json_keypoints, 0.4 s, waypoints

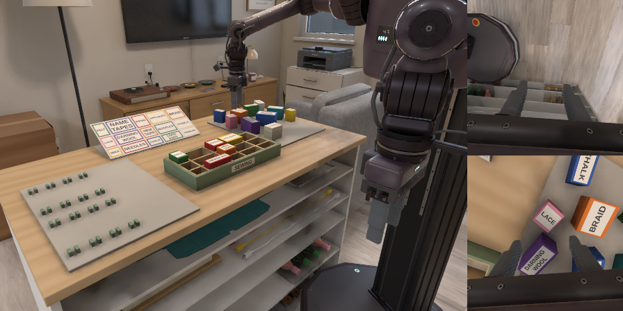R 301 -619 117, 0 1 -100, -59 -81 -1, 69. L 388 297 168, 0 0 -100, 91 41 0, 51. Base. Camera 737 601 467, -30 -86 -41, -94 33 0
{"right": {"points": [300.3, -619.9, 237.4, 326.7, -583.2, 117.7, 274.7, -655.1, 117.1]}, "left": {"points": [388.9, 297.5, 287.7, 420.7, 312.0, 167.6, 356.3, 282.7, 167.9]}, "base": [0.0, 0.0, 0.000]}

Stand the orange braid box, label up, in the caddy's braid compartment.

{"right": {"points": [264.5, -694.5, 223.3, 301.2, -670.0, 103.2, 227.4, -719.4, 103.4]}, "left": {"points": [389.0, 297.2, 287.7, 420.8, 311.7, 167.6, 356.4, 282.4, 167.9]}}
